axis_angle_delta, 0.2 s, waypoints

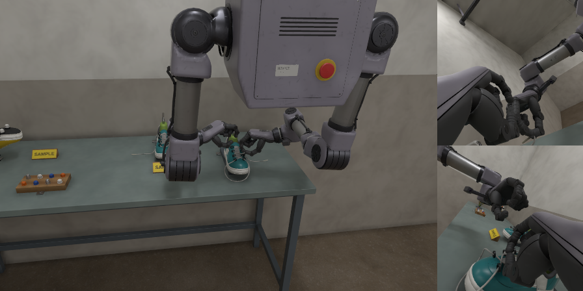R 393 -13 907, 3 58 -81, 37 75 55, 0, tips 16 39 109, 21 51 110, 5 43 68, -12 41 60, -27 39 54. L 378 29 974, 13 -85 -51, -14 50 -86, 6, tips 15 -31 109, 22 -61 110, 5 -43 74, -11 -40 66, -27 -38 59. Base. Camera -737 297 1496, 89 -16 -43, -17 -99 3

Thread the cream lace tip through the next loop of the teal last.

right position: -0.1 -0.3 -0.7; rotation: -0.50 0.87 0.01 6.3; thumb: 0.0 0.4 -0.2; index: 0.0 -0.4 -0.3; middle: 0.0 0.0 0.0; ring: 0.0 0.0 0.0; little: 0.0 0.0 0.0
left position: 0.0 0.0 0.0; gripper: 0.6; thumb: 0.0 0.0 0.0; index: 0.0 0.0 0.0; middle: 0.0 0.0 0.0; ring: 0.0 0.0 0.0; little: 0.0 0.0 -0.1
